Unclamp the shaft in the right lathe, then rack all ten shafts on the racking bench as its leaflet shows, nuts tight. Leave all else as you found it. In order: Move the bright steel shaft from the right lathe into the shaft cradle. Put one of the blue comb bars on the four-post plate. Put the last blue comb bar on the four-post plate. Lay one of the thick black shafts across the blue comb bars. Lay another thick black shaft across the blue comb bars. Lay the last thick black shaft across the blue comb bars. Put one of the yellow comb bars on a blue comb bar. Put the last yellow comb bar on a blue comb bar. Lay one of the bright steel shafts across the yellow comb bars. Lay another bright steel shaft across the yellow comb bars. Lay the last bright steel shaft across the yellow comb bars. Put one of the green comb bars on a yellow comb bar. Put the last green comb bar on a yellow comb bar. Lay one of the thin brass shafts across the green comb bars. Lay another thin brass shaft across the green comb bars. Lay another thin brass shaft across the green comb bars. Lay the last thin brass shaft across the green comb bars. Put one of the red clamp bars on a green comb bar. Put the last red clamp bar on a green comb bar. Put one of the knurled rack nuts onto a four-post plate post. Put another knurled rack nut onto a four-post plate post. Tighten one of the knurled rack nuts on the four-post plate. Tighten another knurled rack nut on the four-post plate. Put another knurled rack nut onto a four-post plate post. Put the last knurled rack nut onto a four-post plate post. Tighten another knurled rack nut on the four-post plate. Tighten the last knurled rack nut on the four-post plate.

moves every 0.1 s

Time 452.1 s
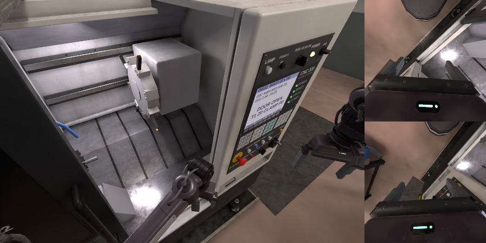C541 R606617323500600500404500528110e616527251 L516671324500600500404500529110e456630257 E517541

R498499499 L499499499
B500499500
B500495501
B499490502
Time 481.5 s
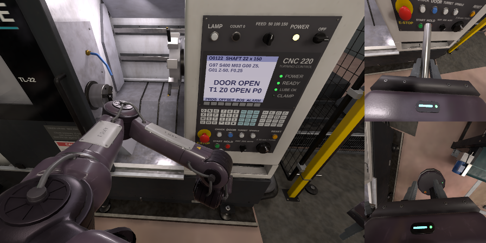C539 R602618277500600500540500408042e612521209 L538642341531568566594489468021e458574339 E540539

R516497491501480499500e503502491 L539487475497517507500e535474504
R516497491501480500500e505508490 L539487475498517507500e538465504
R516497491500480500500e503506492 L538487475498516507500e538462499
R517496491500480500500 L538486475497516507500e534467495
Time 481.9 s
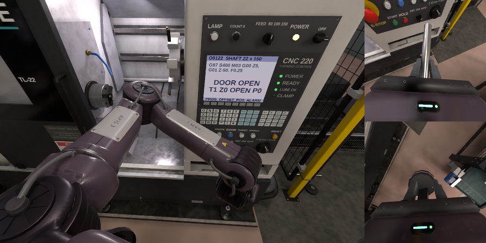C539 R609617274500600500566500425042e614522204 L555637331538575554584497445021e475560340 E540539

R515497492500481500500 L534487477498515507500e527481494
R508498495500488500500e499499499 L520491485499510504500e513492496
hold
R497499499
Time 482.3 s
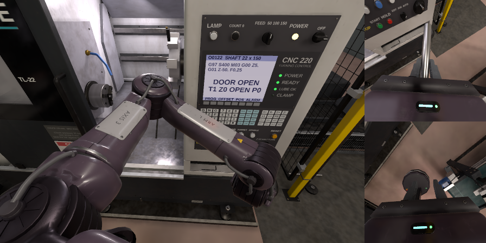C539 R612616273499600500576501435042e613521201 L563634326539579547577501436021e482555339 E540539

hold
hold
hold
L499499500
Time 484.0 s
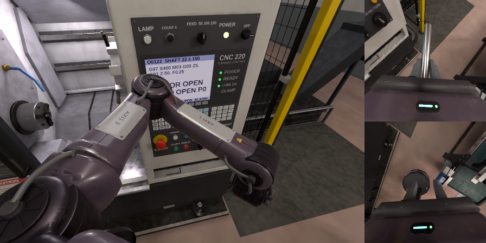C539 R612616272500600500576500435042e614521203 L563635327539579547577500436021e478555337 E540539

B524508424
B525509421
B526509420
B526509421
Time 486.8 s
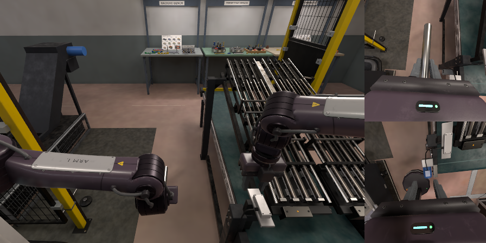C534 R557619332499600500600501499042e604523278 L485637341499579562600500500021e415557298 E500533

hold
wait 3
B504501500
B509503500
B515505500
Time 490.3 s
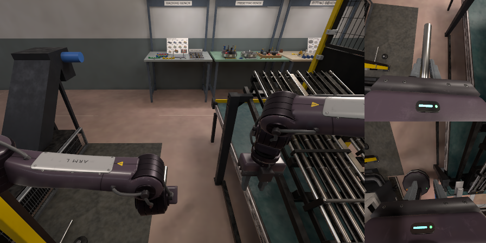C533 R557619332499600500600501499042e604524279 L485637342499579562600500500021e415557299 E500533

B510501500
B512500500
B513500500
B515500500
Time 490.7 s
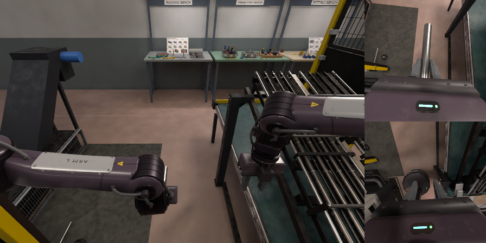C534 R557619332500600500600500499042e604523278 L485637341499579562600500500021e415557298 E500533

B516500500
B518500500
B520501500
B522501500
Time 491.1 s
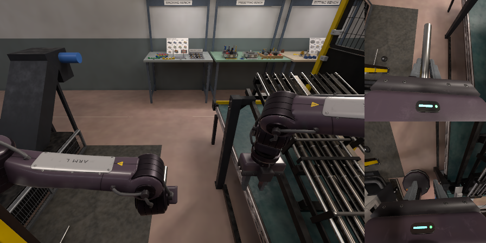C534 R557619332499600500600501499042e604524279 L485637342499579562600500500021e415557299 E500533

B523500500
B525500500
B526501500
B528501500
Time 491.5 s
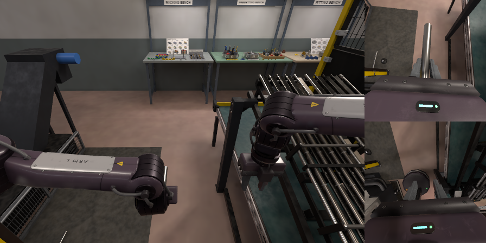C534 R557619332499600500600501499042e604523279 L485637341499579562600500500021e415557298 E500533

B530500500
B531500500
B532501500
B534501500
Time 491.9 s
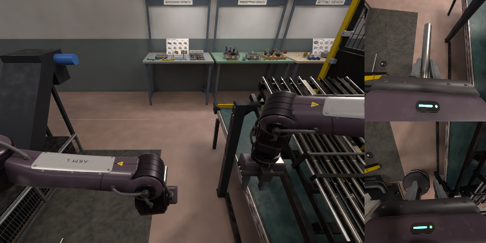C534 R557619332499600500600501499042e604523278 L485637341499579562600500500021e415557298 E500533

B535501500
B536501500
B538501500
B539500500
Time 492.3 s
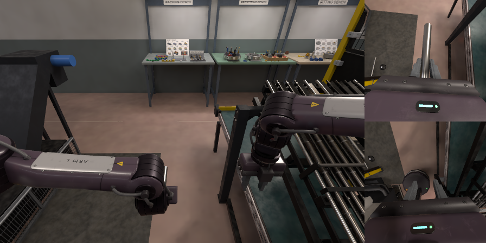C534 R557619332500600500600500499042e604523279 L485637341499579562600500500021e415557299 E500533

B540500500
B541501500
B543501500
B544501500
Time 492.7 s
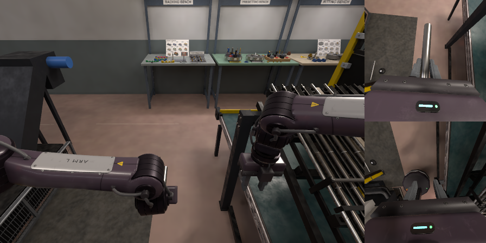C534 R557619332499600500600501499042e604523278 L485637341499579562600500500021e415557298 E500533

B544501500
B545501500
B546501500
B547501500
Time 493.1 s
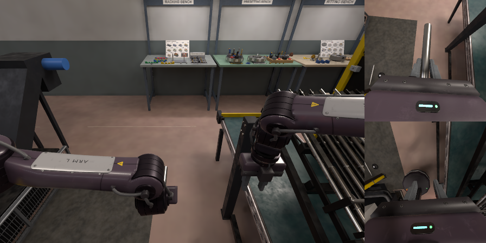C534 R557619332500600500600500499042e604523278 L485637341499579562600500500021e415557298 E500533

B548501500
B549501500
B549501500
B549501500
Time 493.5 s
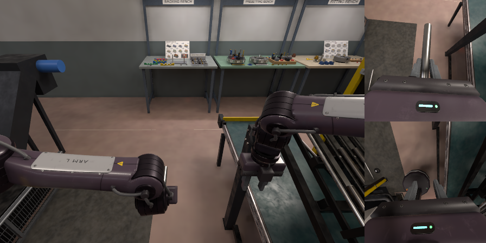C534 R557619332499600500600501499042e604523278 L485637341499579562600500500021e415557298 E500533

B550501500
B551500500
B551500500
B551501500
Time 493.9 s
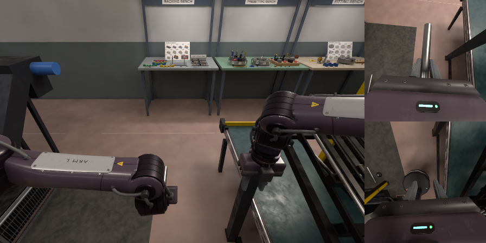C534 R557619332500600500600500499042e604523278 L485637341499579562600500500021e415557298 E500533

B552501500
B552501500
B552501500
B552501500
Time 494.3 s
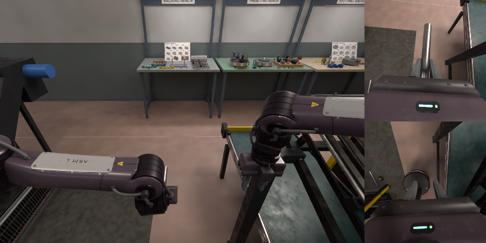C534 R557619332499600500600500499042e604523278 L485637341499579562600500500021e415557298 E500533

B553501500
B553501499
B552501499
B552501500
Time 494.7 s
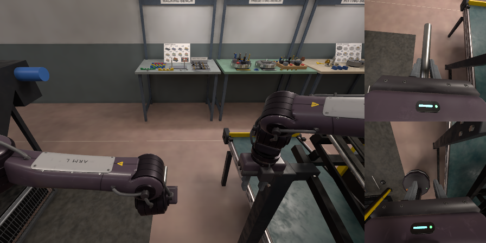C534 R557619332499600500600501499042e604523278 L485637341499579562600500500021e415557298 E500533

B552501500
B552501500
B551501500
B551501500
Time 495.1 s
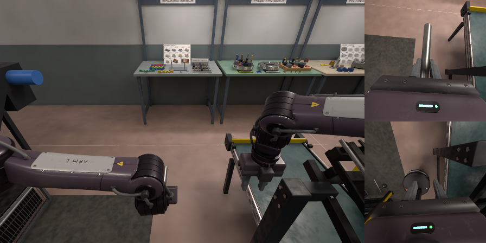C534 R557619332499600500600501499042e604523278 L485637341499579562600500500021e415557298 E500533

B551501500
B550501500
B549501500
B549501500
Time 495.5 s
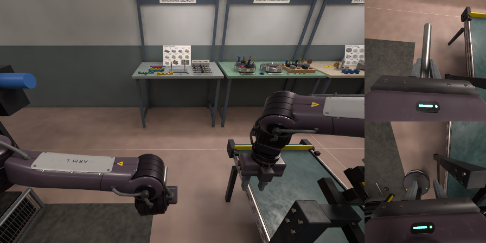C534 R557619332499600500600501499042e604523278 L485637341499579562600500500021e415557298 E500533

B548501500
B547501500
B546501500
B546501500
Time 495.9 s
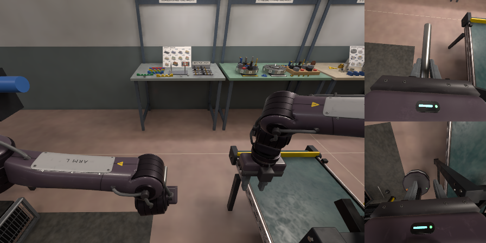C534 R557619332499600500600501499042e604523278 L485637341499579562600500500021e415557298 E500533

B545501500
B544501500
B543501500
B542500500
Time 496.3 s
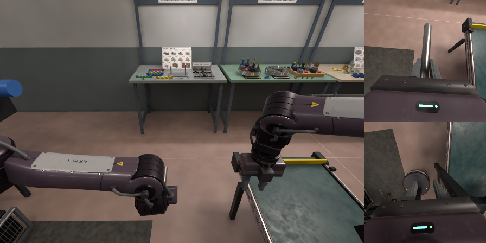C534 R557619332499600500600501499042e604523278 L485637341499579562600500500021e415557298 E500533

B541500500
B539501500
B538501500
B537501500
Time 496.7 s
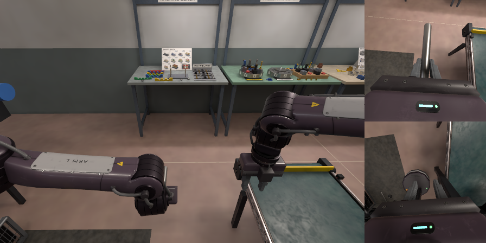C534 R557619332499600500600501499042e604523278 L485637341499579562600500500021e415557298 E500533

B536501500
B534501500
B533500500
B532500500
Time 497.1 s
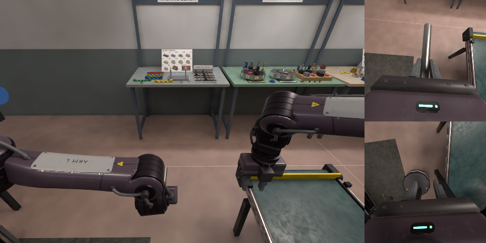C534 R557619332500600500600500499042e605523278 L485637341499579562600500500021e415557298 E500533

B530501500
B528501500
B527500500
B526500500
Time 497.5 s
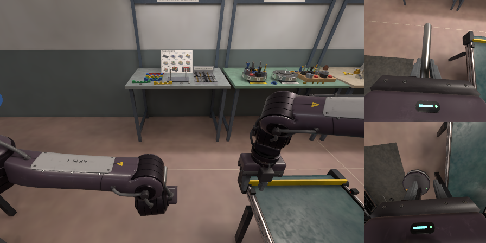C534 R557619332500600500600500499042e605523278 L485637341499579562600500500021e415557298 E500533

B524501500
B522501500
B521500500
B519500500
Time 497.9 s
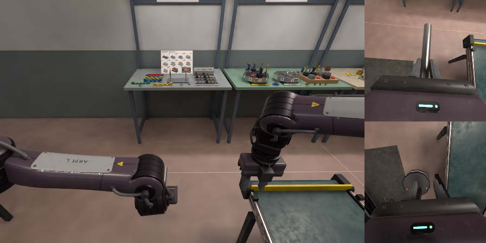C534 R557619332500600500600500499042e604523278 L485637341499579562600500500021e415557298 E500533

B517500500
B515500500
B514500500
B513501500
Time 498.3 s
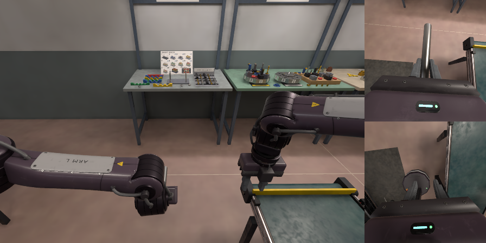C534 R557619332499600500600501499042e604523278 L485637341499579562600500500021e415557298 E500533

B511501500
B508500500
B506500500
B505500500
